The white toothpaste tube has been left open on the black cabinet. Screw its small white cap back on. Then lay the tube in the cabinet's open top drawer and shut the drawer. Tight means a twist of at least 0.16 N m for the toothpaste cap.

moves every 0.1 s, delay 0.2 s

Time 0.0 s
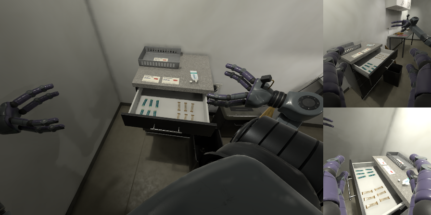C548 R564587362422514562557473578151t522413676i522587676m478587676r478413676e554638258 L398593335587507549548513413151t522588676i522412676m478412676r478588676e409624227

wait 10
Re504499495
Re511497487
Re515495482
Re516494481
Re516493481
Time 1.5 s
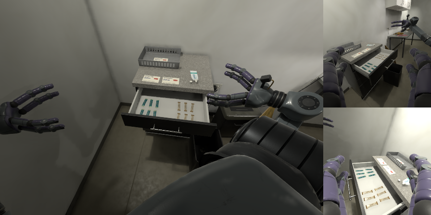C548 R564587362422514561557473578151t522413676i522587676m478587676r478413676e558637253 L398593335587507549548513413151t522588676i522412676m478412676r478588676e410624227

Re515492482
Re515492483
R500501504499501504500t500507500i500493500m500493500r500507500e509495488
R499503512496503511500t500512500i500488500m500488500r500512500e496500498
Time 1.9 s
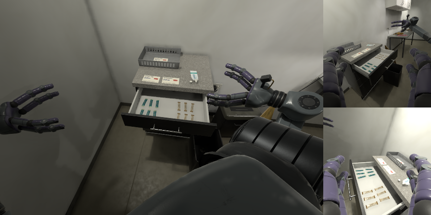C548 R564587362422514561557473578151t522413676i522587676m478587676r478413676e566633245 L398593335587507549548513413151t522588676i522412676m478412676r478588676e409624227

R499505522493506519500t500511500i500489500m500489500r500511500
R497508533489509528500t500509500i500489500m500489500r500511500
R497509539487510533500t500506500i500489500m500489500r500511500
R497510539487510535500t500505500i500489500m500489500r500511500
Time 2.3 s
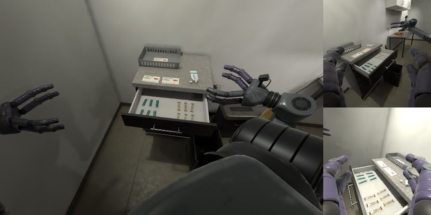C548 R563589369425502566565493575132t522424676i522575676m478575676r478425676e560635247 L398593335587507549548513413151t522588676i522412676m478412676r478588676e409624227

R497510538487511535500t500505500i500489500m500489500r500511500e465505507
R497510538486511535500t500507500i500489500m500489500r500511500e472502501
R497510537486511535500t500508500i500489500m500489500r500511500e487498492
R498511536487511535500t500508500i500489500m500489500r500511500e501496485
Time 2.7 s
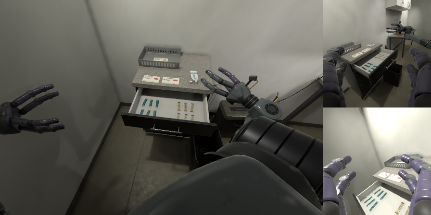C548 R562592387440480578565544561112t522431676i522562676m478562676r478437676e546637251 L398593335587507549548513413151t522588676i522412676m478412676r478588676e409624227

R499513534487511535500t500509500i500489500m500489500r500511500e506497487
R498513533487511535500t500509500i500488495m500488495r500512495e500499495
R497513533486511535500t500509499i500488489m500488489r500512489e496501502
R498514532486511535500t500509500i500488483m500488483r500512483e495502507
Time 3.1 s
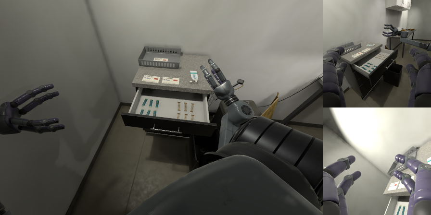C548 R562597404467472590537584540088t522442676i522549676m478549676r478451676e548636247 L398593335587507549548513413151t522588676i522412676m478412676r478588676e409624227

R498514529487511534500t500510497i500496492m500496492r500504492e501502510
R499514528487510534500t500512489i500497492m500497492r500503492
R500514527487510533500t500512485
R501515526487509532500t500509493i500497498m500497498r500503498
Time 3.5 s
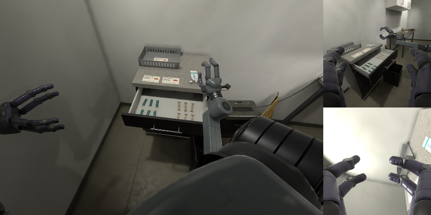C548 R563604418494480598491598519063t522454675i522537662m478537662r478464662e550637252 L398593335587507549548513413151t522588676i522412676m478412676r478588676e410624227

R500516524486509532500t500506502i500490496m500490496r500510496
R500517523485509532500t500498503i500500499m500500499r500500499
R500518523484509532500t500500494i500502500m500502500r500498500
R500518522483510531500t500500491
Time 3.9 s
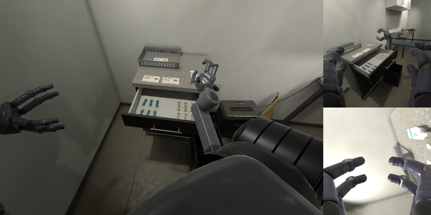C548 R563612430512502599445584505046t522466667i522531658m478531658r478469658e566636263 L398593335587507549548513413151t522588676i522412676m478412676r478588676e409624227

R500518522482510531500e485501543
R501519522481511531500i500501500m500501500r500499500e477500547
R502518521480512531500e474497551
R502518520479512530500e473492554
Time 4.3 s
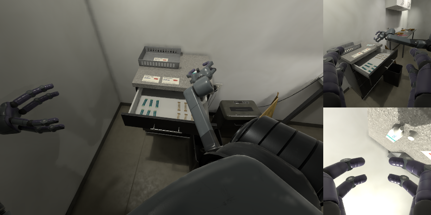C548 R564622440518534592412548499050t522465658i522535659m478535659r478465659e561637282 L398593335587507549548513413151t522588676i522412676m478412676r478588676e409624227

R502516517480511526500e476488551
R501512513484509520500
R501507508489506513500
hold
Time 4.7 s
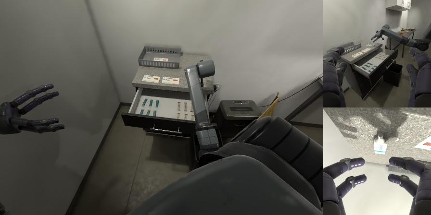C548 R565630448511565575401507508050t522465658i522535658m478535658r478465658e551632302 L398593335587507549548513413151t522588676i522412676m478412676r478588676e410624227

R501500499498501501500
R500500499
hold
R500501501
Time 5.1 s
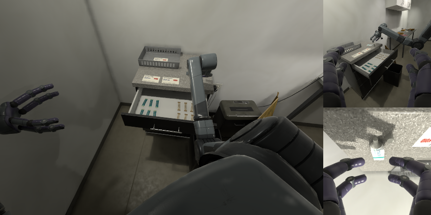C548 R565632449508571570401500512050t522465658i522535658m478535658r478465658e549631306 L398593335587507549548513413151t522588676i522412676m478412676r478588676e409624227

R500504503
R501508506
R502514509
R502519511
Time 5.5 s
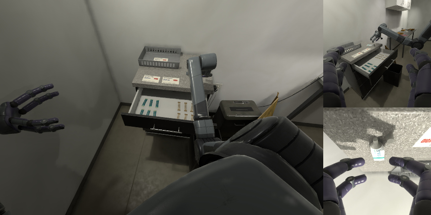C548 R565633450508571570401500512050t522465658i522535658m478535658r478465658e550631307 L398593335587507549548513413151t522588676i522412676m478412676r478588676e409624227

R502521512501501500500
R502521510
R501519505
R501515502
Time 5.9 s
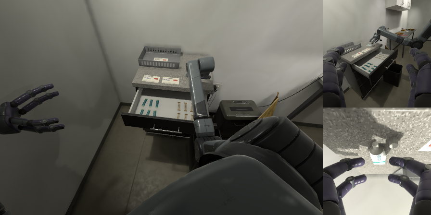C548 R566642455509571570401500513050t522465658i522535658m478535658r478465658e550630308 L398593335587507549548513413151t522588676i522412676m478412676r478588676e409624227

R500510500
R500506499
hold
R500500500
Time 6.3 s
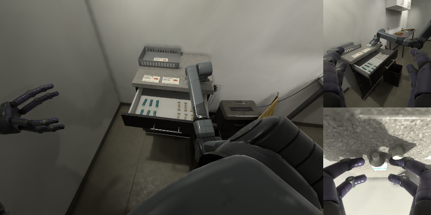C548 R566648456509571570401500513050t522465658i522535658m478535658r478465658e550631306 L398593335587507549548513413151t522588676i522412676m478412676r478588676e409624227

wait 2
Rt500505498i500495498m500495498r500505498
hold
Rt500504498m500496498
Ri500497499m500497499r500503499
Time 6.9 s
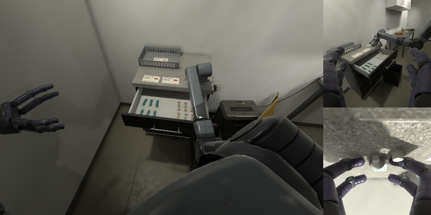C548 R566648456509571570401500513046t522468657i522533658m478533658r478467658e550631306 L398593335587507549548513413151t522588676i522412676m478412676r478588676e409624227

Ri500494499m500494499r500506499
Rt500506500
Rt500505500i500495500m500495500r500505500
Ri500495500m500495500r500505500
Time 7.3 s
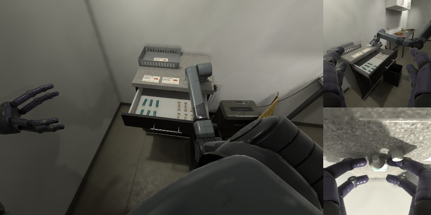C548 R566648456509571570401500513038t522470656i522528656m478528656r478472656e550631306 L398593335587507549548513413151t522588676i522412676m478412676r478588676e409624227

Rt500497500i500499500m500495500r500505500
Rm500495500r500505500
Ri500501500m500495500r500505500
Ri500501500m500495500r500505500
